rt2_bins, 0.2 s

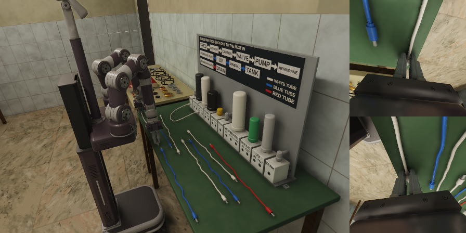R 249 -119 17, -1 -30 -95, 100 -1 -1, 13. L 253 346 17, 0 29 -96, -100 1 1, 13. Base. Camera 19 -1239 759, 27 85 -46, 93 -35 -9

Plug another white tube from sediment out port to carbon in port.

0 131 129 154 128 127 135 255 131 127 154 128 128 122 255 128 128 128
